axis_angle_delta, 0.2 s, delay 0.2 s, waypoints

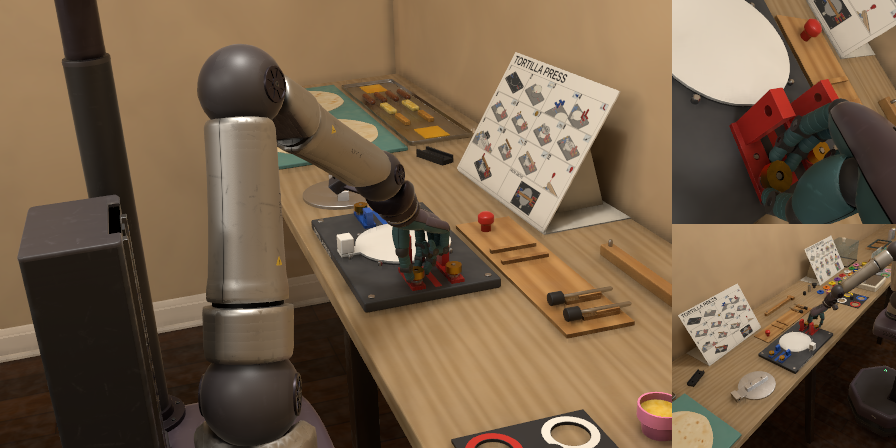R 399 400 50, 0 0 -100, 80 61 0, 22, tips 15 28 125, 24 65 125, 6 65 125, -10 40 66, -21 39 60. Base. Camera -12 -822 682, 20 90 -39, 97 -25 -7

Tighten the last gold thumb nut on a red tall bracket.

position: 0.0 0.0 -0.1; rotation: 0.01 0.00 -1.00 31.0; gripper: 0.3; thumb: 0.3 3.1 -1.2; index: -0.2 -1.5 -0.5; middle: -0.1 -1.4 -0.7; ring: 0.0 0.0 -0.5; little: 0.1 0.1 -0.4
base: 0.0 0.0 0.0
